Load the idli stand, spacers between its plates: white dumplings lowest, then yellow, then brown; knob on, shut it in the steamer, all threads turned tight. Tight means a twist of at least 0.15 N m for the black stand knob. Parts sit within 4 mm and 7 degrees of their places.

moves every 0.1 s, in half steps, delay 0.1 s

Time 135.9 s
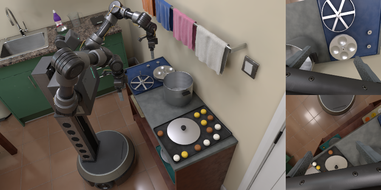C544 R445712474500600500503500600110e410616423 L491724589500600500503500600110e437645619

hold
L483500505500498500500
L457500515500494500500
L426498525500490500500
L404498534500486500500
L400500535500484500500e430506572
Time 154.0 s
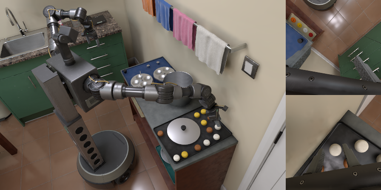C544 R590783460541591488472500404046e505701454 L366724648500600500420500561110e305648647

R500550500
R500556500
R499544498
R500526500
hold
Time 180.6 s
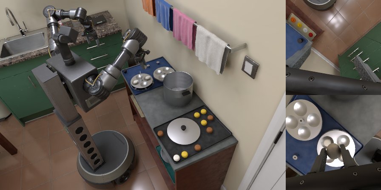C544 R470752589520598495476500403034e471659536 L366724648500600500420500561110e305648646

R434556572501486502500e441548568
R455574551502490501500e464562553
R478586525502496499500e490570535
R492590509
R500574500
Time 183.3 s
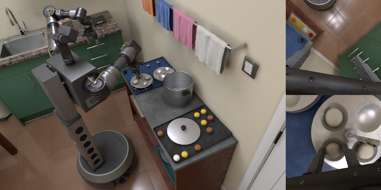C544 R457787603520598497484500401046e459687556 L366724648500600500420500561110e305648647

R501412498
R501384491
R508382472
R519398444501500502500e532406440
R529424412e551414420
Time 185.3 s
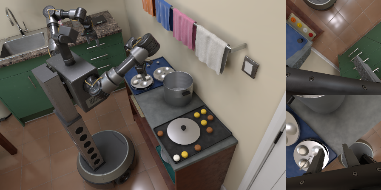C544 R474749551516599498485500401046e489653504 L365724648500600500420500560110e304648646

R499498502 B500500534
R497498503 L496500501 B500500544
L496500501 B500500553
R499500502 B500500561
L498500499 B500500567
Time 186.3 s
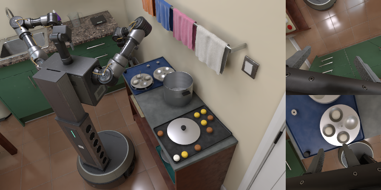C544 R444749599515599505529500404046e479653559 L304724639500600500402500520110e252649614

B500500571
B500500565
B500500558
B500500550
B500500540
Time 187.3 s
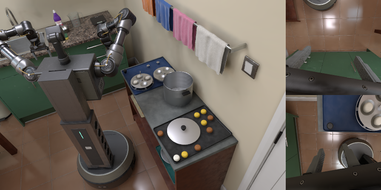C544 R410749623513599509559500419046e454653600 L265724616501600500401500487110e222649571

B535500499
B546500499
B555500499
B559500499
B558500500
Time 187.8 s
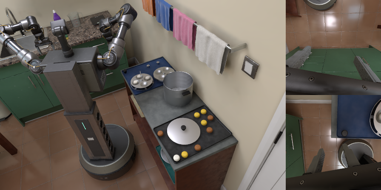C544 R412749647513599509559500419046e455653620 L266724640500600500401500487110e223649592

B554500500
B546500500
B536500499
B523500500
B509500499
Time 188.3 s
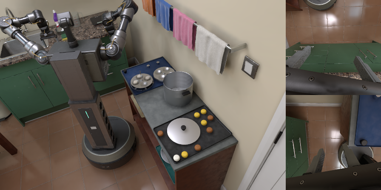C544 R413750672513599509558500419046e456653647 L267725666500600499401500487110e224648619

B501500495
B499500487
B499500478
R503504503 B500500469
L504500505 B500500460
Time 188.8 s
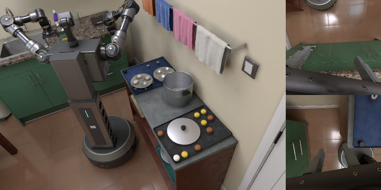C544 R418749669513599509555500416046e459653646 L272724669500600500400500492110e227648626

B500500453
R503498497 B500500447
R501498498500502500500 L501500498 B500500440
B500500434
L502500501 B500500430
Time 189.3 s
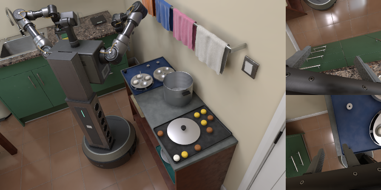C544 R439749655515599506536500407046e474653625 L296724684500600500401500512110e242648649

R502500499 B500500426
B500500423
B500500420
B500500420
R499500498 L500500500 B500500419
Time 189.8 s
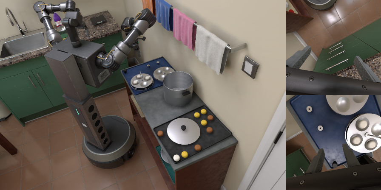C544 R464749627516599501507500400046e488653589 L336724696500600500409500540110e272648678

B500500421
B500500421
B500500424
B500500428
B500500434
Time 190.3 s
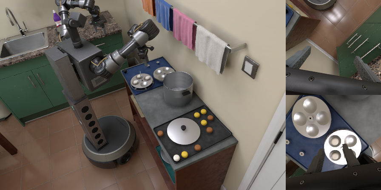C544 R479749591515599496477500403046e490653548 L377724696500600500425500566110e312648698

B500500439
B500500444
B500500451
R499500502 L498500501 B500500458
B500500465
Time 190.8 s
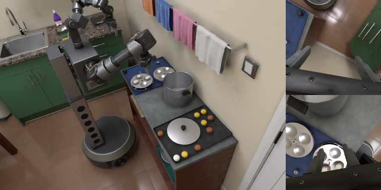C544 R483749563514599493455500410046e483653514 L408724688500600500442500581110e349648705

B500500475
B500500483
R501498502500498500500 L496500501 B500500492
hold
hold
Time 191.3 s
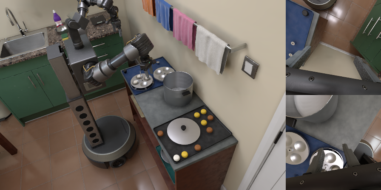C544 R483749556514599492451500413046e480653507 L415724685500600500446500584110e357648705

hold
hold
R522498475
R542496447501498502500
R562494416
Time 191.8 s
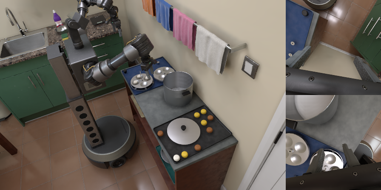C544 R486749553514599492451500413046e480653505 L415724685500600499446500584110e357649705

R571494397503498503500
R574492387503498503500e483516384
R572492386501498504500e477514396
R565494384501498502500e475518405
R560500381501498502500e475524411
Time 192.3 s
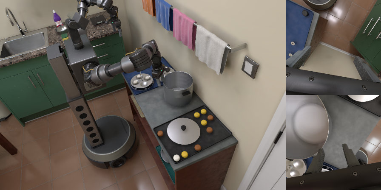C544 R504747526510599495453500412046e478658478 L415724685500600500446500584110e357649705

R554510377501498502500e472528416
R550522376501498502500
R544532376501498502500
R537538376501498502500
R531540376501498502500
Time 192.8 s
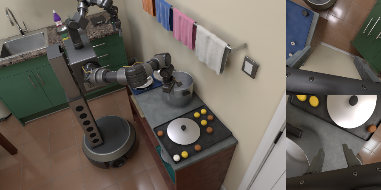C544 R517752493507600497455500411046e471666456 L415724685500600500446500584110e357649705

R525542375501498502500
R518542373501498502500
R513542373501498502500
R506542370499498502500e478550461
R501542372499498502500e482548468
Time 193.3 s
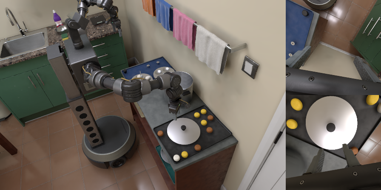C544 R522763460504600499457501410046e464678442 L415724685500600500446500584110e357649705

R494542372501498504500e484544474
R493542373e488538481
R487542374501498502500e492538486
R484540377499496502500e503538497
R482534393499498502500
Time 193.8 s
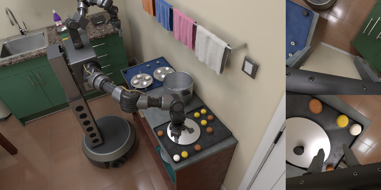C544 R519775426501600500459501409046e460690436 L415724685500600500446500584110e357649705

R483532411
R489530443500498500500
R495528470
R498518488
hold
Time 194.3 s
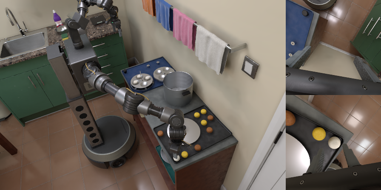C544 R516783409500600501460500408046e464697438 L415724685500600500446500584110e357648705

hold
hold
R498526501
R498550501e503534503
R498556501e504540505
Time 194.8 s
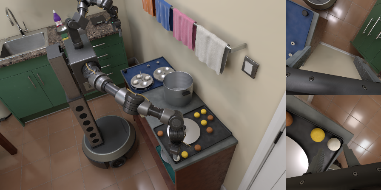C544 R516787409500600500460500408046e464698438 L415724685500600500446500584110e357648705

R500546500
R500524500
hold
hold
R500500500
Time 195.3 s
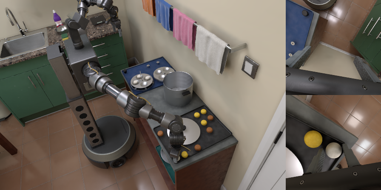C544 R516794409500600500460500408046e465704439 L415724685500600500446500584110e357649705

hold
R500500500500500500486
hold
hold
hold
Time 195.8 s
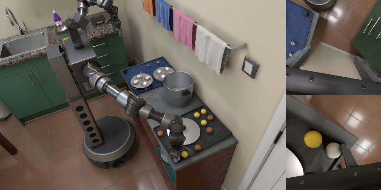C544 R516794409500600500460500408039e464704439 L415724685500600500446500584110e357649705

R500496500
R501474502
R499450511500498500500
R495442539500490500500
R492448571500480500500
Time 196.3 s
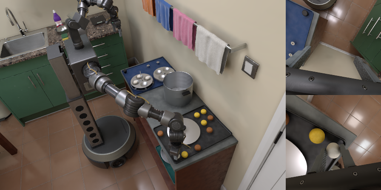C544 R516788411500600500461500408034e463701437 L415724685500600500446500584110e357649705

R490460603500472500500
R487472623501466502500
R486480632501464502500
R485484634501464502500
R479486636500464500500
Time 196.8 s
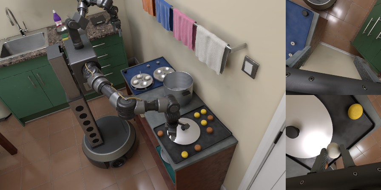C544 R513779440500600499488500401034e455697431 L415724685500600500446500584110e357649705

R476486635501462502500e522484518
R472486636502462501500e532476530
R472486636502462501500e538470536
R468488635502462501500e546474547
R466488634501462502500e549470552
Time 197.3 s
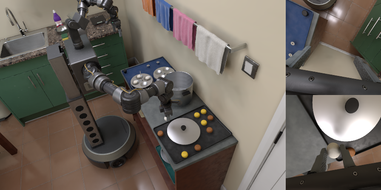C544 R507775475501600499522499402034e461692436 L415724685500600500446500584110e357649705

R464488634501462504500e555468565
R461486633501464504500e557460577
R459486634502464501500e555460586
R457486632502462501500e553466592
R454488629501462502500e552474601
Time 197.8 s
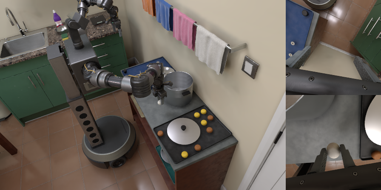C544 R497771509501600500553499415034e475683454 L415724685500600500446500584110e357649705

R451490628501462502500e548476611
R449494626501462502500e543480619
R447500627501462502500e537486622
R445510628501464502500e531498631
R446516623501464502500e522504633
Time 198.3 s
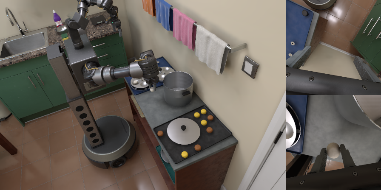C544 R484770542500600499579499439034e487677484 L415724685500600500446500584110e357649705

R443522620502464501500e512510634
R443526616502464499500e503516633
R447524602502468499500e496516616
R455524585501474502500
R471528555501484502500
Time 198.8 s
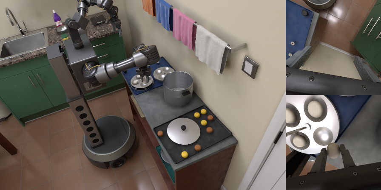C544 R470776572500600500594500466034e490679519 L415724685500600500446500584110e357649705

R485530527502492499500
R497520509502496499500
hold
hold
hold
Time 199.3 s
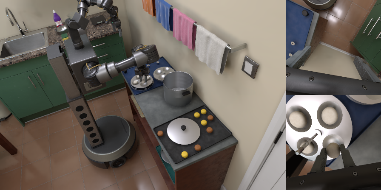C544 R467781578500600500596500472034e489684528 L415724685500600500446500584110e357649705

R498516501
R499532502
R500538500
R502530499
R500516500
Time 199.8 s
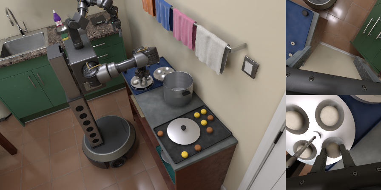C544 R467787578500600500596500472034e489688529 L415724685500600500446500584110e357649705

R498504501
hold
hold
R500500500500500500512
hold
hold
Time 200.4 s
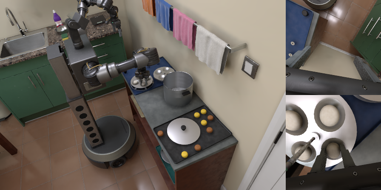C544 R467788578500600500596500472034e489690530 L415724685500600500446500584110e357649705

hold
R500494500
R500470500
R502442499
R514428504502500499500
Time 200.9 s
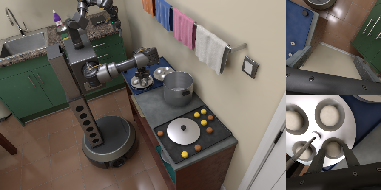C544 R467786578500600500596500472046e489688529 L415724685500600500446500584110e357649705

R529430514506500498500
R558446532510500497500e495460483
R585462552515500495500e496476489
R598484566519500494500
R599500578521500494500
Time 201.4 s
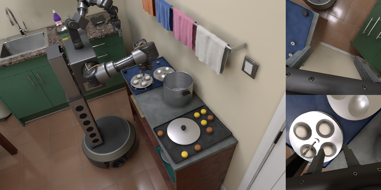C544 R478770585502600507596500472046e488677525 L415724685500600500446500584110e357649705

R590510590523500493500
R579512601525500492500
R564514612527500492500
R547514620526500490500
R528514625526500490500
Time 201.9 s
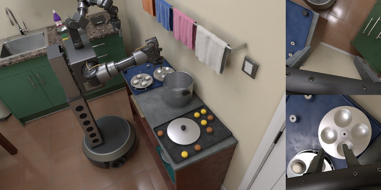C544 R500772609507596527596501472046e488685532 L415724685500600500446500584110e357649705

R512514630527500492500
R495516629525502492500
R484518624523502493500
R475522610519500494500
R475526589515500493500
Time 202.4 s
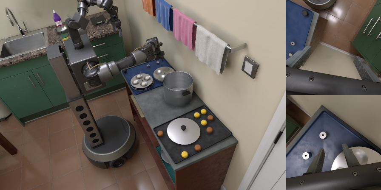C544 R503775642513587547596501472046e481696551 L415724685500600500446500584110e357649705

R482530558511500495500
R488532531
R495522510
hold
hold
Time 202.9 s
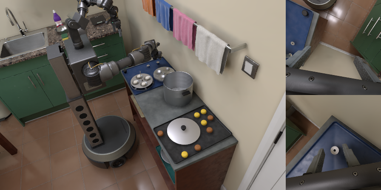C544 R499782655516583553596500472046e475704561 L415724685500600500446500584110e357649705

hold
hold
hold
R500530500
R500556500
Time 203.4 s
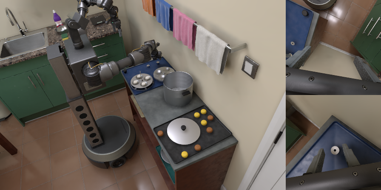C544 R499783655516583554596500472046e476704561 L415724685500600500446500584110e357649705

R498564501
R500550500
R500528500
hold
hold
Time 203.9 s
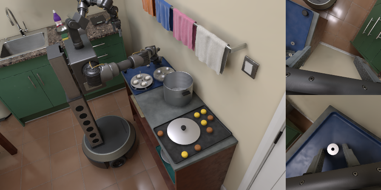C544 R499795656516583553596500472046e473713563 L415724685500600500446500584110e357649705

R498500499
hold
R500500500
R500500500500500500460
R500500500500500500460
R500500500500500500460
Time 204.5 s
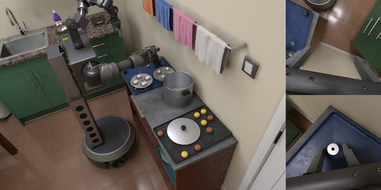C544 R499795656516583553596500472044e473713563 L415724685500600500446500584110e357649705

R500498500500500500460
R500498500500500500471
hold
R499496498
R497472497
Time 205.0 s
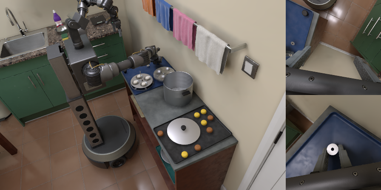C544 R499795656516583553596500472025e473713562 L415724685500600500446500584110e357649705

R495444489e520454477
R480428462500494500500e540434452
R463426432500488500500
R449426409501484502500
R441434397501482502500
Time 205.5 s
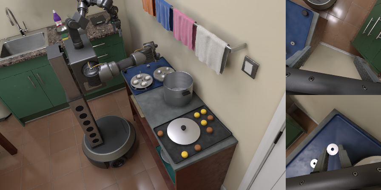C544 R494780646514583555597499477025e481701552 L415724685500600499446500584110e357649705

R438438391499480502500
R435442390499480502500
R437448390499480502500e520450396
R437452390498480501500e512452402
R437456390498480501500e507458400
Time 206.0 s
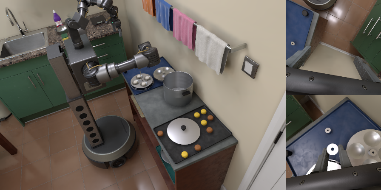C544 R477764618504583556600500494025e490687525 L415724685500600499446500584110e357649705

R435460390498480501500e502468403
R441472401501482502500e497476413
R452486418501484502500
R469508447499490502500
R486522473498494501500
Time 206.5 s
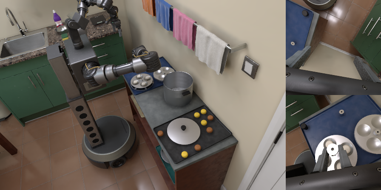C544 R463756593495582556600500509025e490679501 L415724685500600500446500584110e357649705

R495520491
hold
hold
hold
R500500500
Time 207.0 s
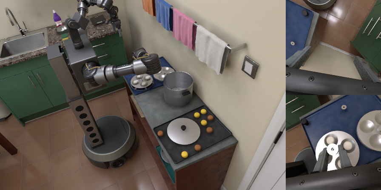C544 R462760591494583556599500511025e491682499 L415724685500600500446500584110e357649705

hold
hold
R498502501
R498506501
R500510500
R500512500
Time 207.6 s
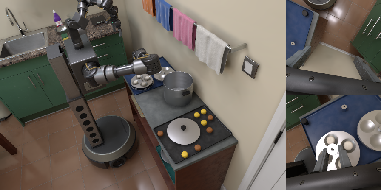C544 R462761591494583555599500511025e491683499 L415724685500600500446500584110e357649705

R500510500
hold
hold
hold
R500528500
R500558500
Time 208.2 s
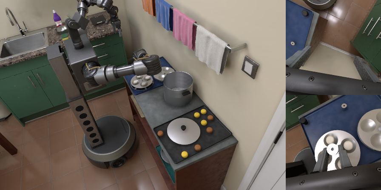C544 R462762591494583556599500511025e491684499 L415724685500600500446500584110e357649705

R499576498
R500576500
R499566498e503552503
R500550500
R500524500
